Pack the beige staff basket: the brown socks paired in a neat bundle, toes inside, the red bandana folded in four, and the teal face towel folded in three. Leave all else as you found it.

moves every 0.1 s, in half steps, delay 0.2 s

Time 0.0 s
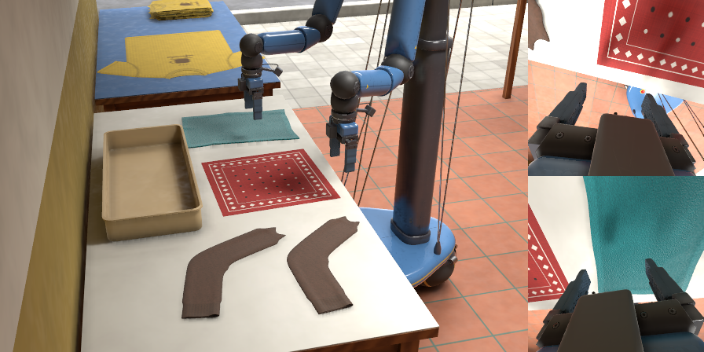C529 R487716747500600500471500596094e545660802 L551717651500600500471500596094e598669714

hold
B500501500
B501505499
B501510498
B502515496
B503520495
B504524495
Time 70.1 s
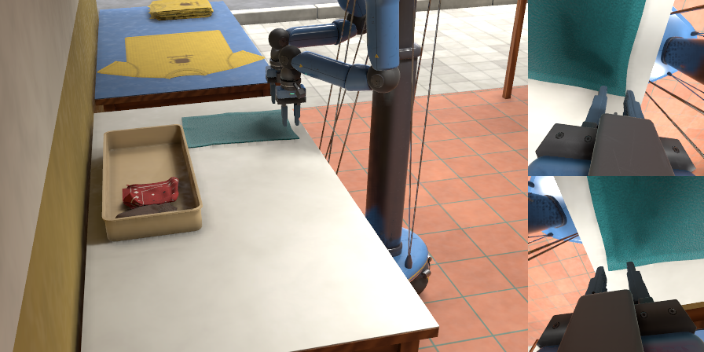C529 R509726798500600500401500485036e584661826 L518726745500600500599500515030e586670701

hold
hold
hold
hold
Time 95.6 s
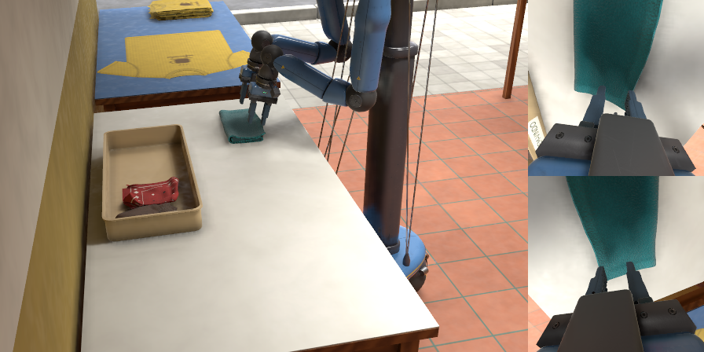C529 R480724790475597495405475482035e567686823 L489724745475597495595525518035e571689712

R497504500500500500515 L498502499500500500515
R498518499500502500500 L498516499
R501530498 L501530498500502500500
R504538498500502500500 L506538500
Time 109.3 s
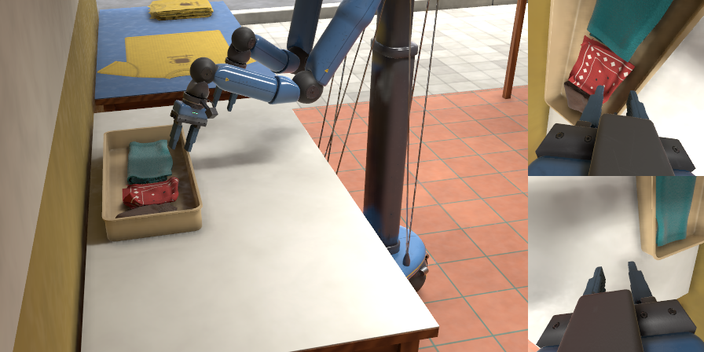C529 R461704729466594492408465482040e525685790 L435707660466592481580539545040e528675695

B500513493
B501522488
B501531483
B502539478
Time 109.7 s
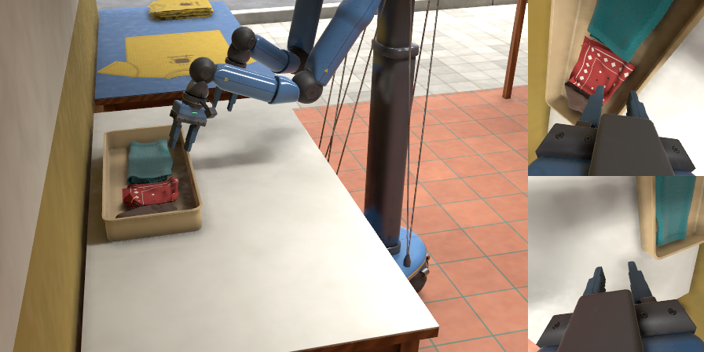C529 R461703728466594493408465483040e526685788 L434707660466592481581539544040e528675693

B502546475
B503550472
B503554470
B503557468
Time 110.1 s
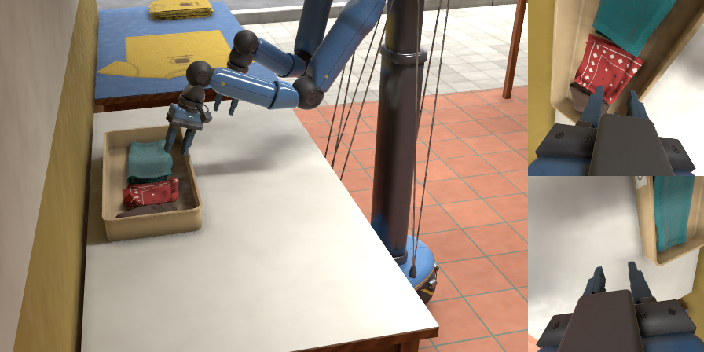C529 R463703719466594495407465488040e531685775 L432707653465592483583539539040e528675681

B503558467
B503557467
B503555469
B503553471
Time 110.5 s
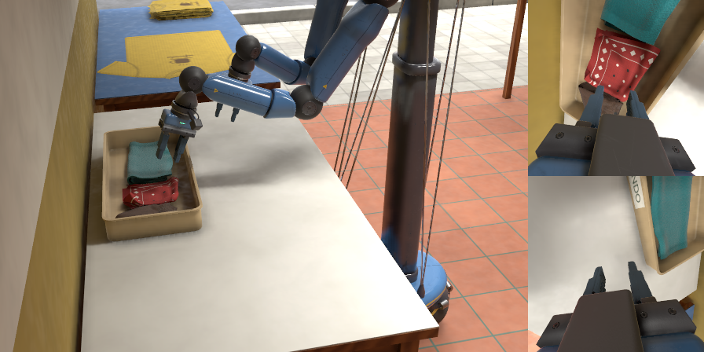C529 R465703706465594498406465498040e538685755 L427707644463592487587539531040e525675662

B502548473
B502542476
B501535480
B501527485
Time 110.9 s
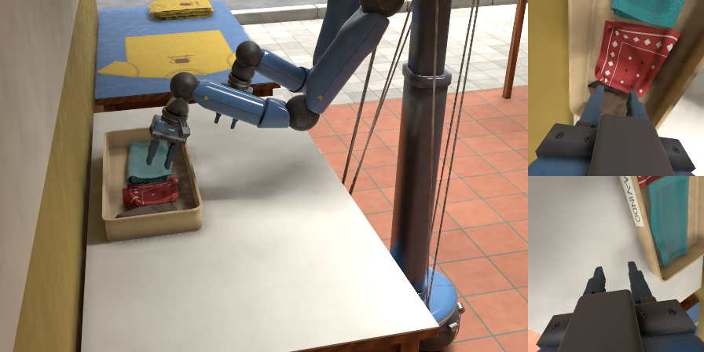C529 R465704694465594502406465506040e543685736 L422707634462592490589539523040e521675644

B501519489
R500500504500500500500 B500510494
hold
hold
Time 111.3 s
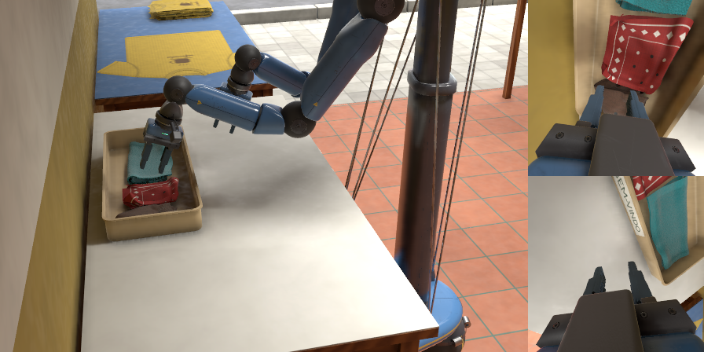C529 R465703687465594504407465511040e544685726 L419707630462592493590539519040e518675635

hold
hold
hold
hold
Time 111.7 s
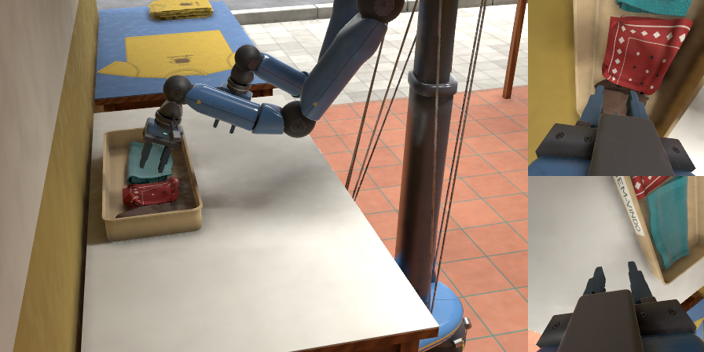C529 R465704688465594504407465511040e545685725 L419707631462592492590539518040e518675634

L493514497501500498476 B500500500
L486528496501500494500
L480538496501500492500
L475544493501502492500
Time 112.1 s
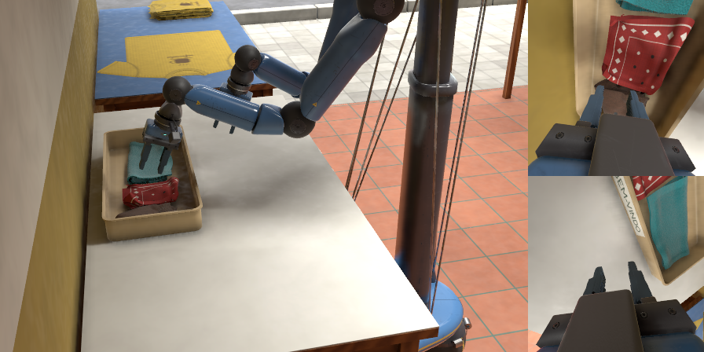C529 R465704687465594504407465511040e545685725 L418708630462592493590539518040e518674634

L475550492501502492500
L475552492503500493500
L475552493502500494500
L476548494502500496500
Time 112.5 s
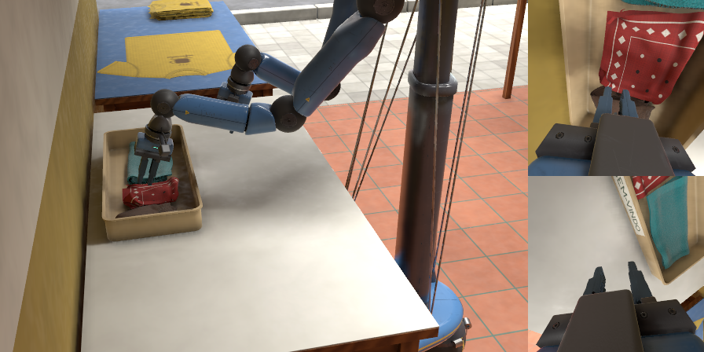C529 R465704687465594504407465511040e545685725 L413718629468595494593532518016e511670633

L478544495
L482538497501500498500
L486530498
L490520498
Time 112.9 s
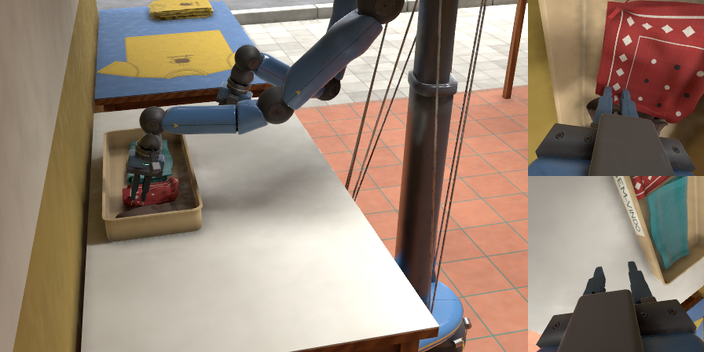C529 R465704687465594504407465511040e545685725 L408730627472596495594529518016e504663632

L496510498
hold
L502502501
hold
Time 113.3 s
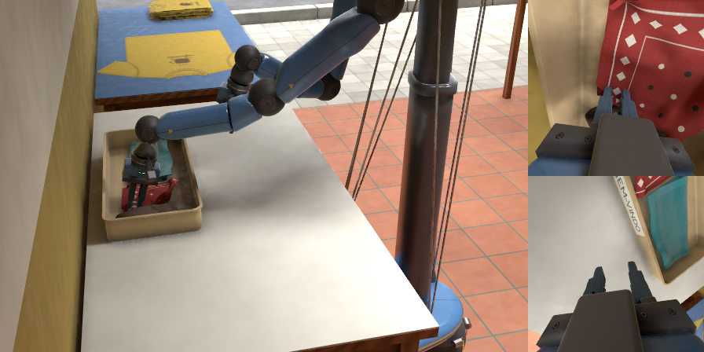C529 R465704687465594504407465511040e545685725 L405734627472596495594528518016e499658632

hold
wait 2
L504484502500500500534
L506464501
L513442501498500504500
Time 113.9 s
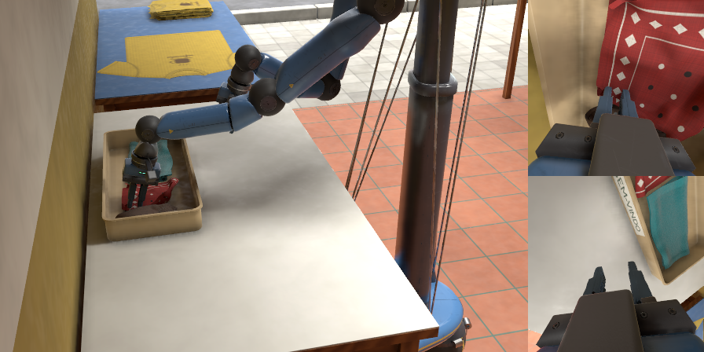C529 R465704687465594504407465511040e545685725 L405734627472596495594528518016e499658632

L523426503498500506500
L540418504499500506500
L555418504499500508500
L569428506499500508500
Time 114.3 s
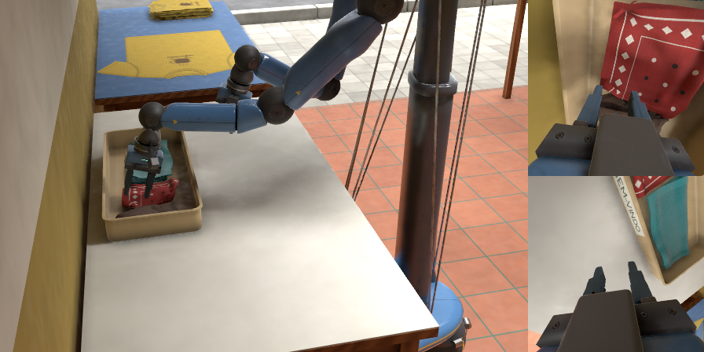C529 R465704687466594504407465511040e545685725 L408723627470595494594530518050e506665632

L578440505498500506500
L590462504498500504500
L599482503500500500500
L601494502
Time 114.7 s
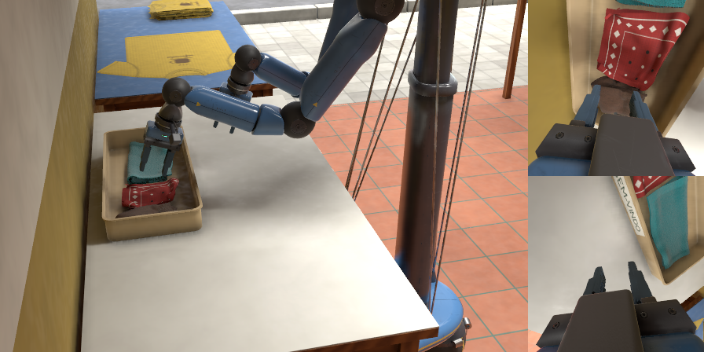C529 R465704687466594504407465511040e545685725 L423707628464593493592536518050e520676633

L602496500
L604498501502500496500
L604498501
L595498502
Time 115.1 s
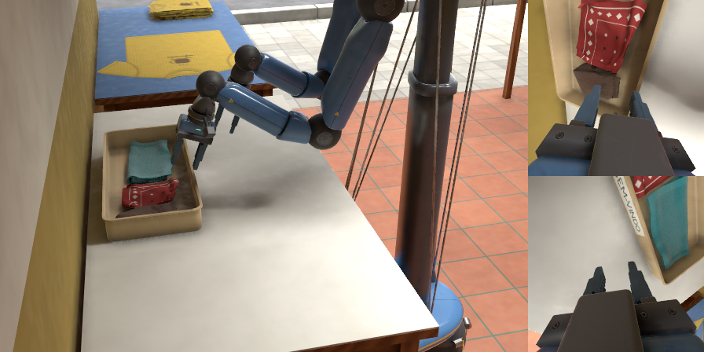C529 R465704687466594504407465511040e545685725 L445704629464593493591537518050e538684634

L586500502499500497500
L567500500
L546500500501500498500
L523500501
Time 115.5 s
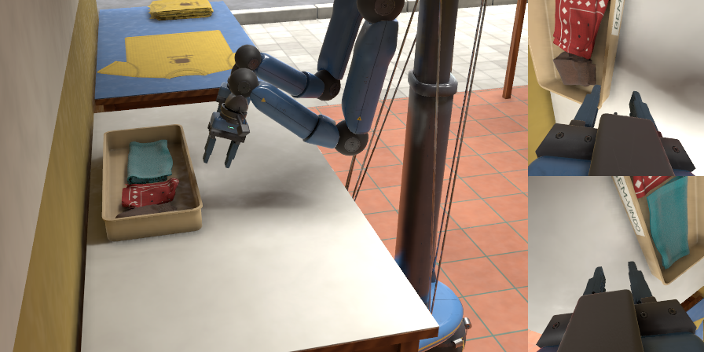C529 R465704687465594504407465511040e545685725 L466703629465594493592535518050e555689634

hold
L500500500
hold
hold
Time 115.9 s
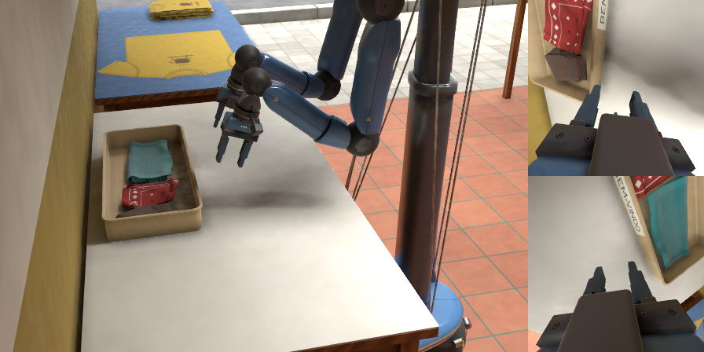C529 R465704687465594504407465511040e545685725 L472703629466594494592535518050e561689634

hold
hold
hold
hold
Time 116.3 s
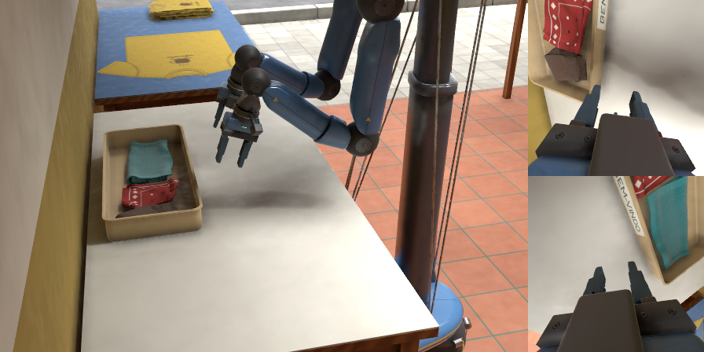C529 R465704687465594504407465511040e545685725 L472703629466594494592534518050e560689634

hold
hold
hold
hold
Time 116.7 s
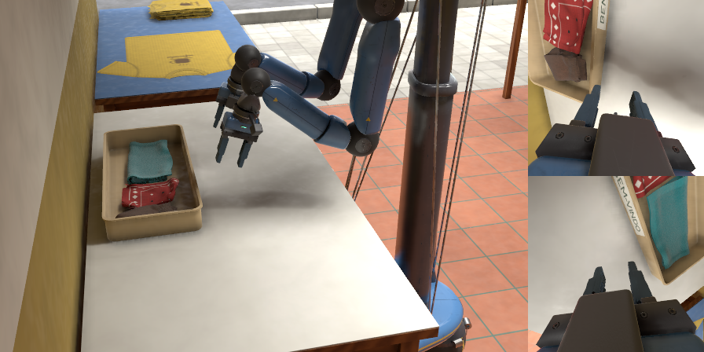C529 R465704687465594504407465511040e545685725 L472704629466594494592534518050e560689634

done
